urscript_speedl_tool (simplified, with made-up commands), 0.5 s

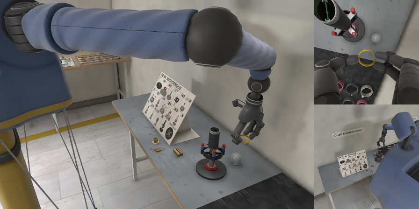R 349 605 858, -4 99 9, 81 -2 58, 37, tips 0 -31 159, 15 28 160, -15 29 159. Base. Camera 797, -1 45 89, 100 3 0

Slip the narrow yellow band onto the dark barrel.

speedl(in_tool([0.140, -0.111, -0.088, 0.01, 0.10, -0.01]), a=5)
rq_move(217)
set_thumb([0.000, 0.000, 0.000])
set_index([0.000, 0.000, 0.000])
set_middle([0.000, 0.000, 0.000])
set_base([0.000, 0.000, 0.000])
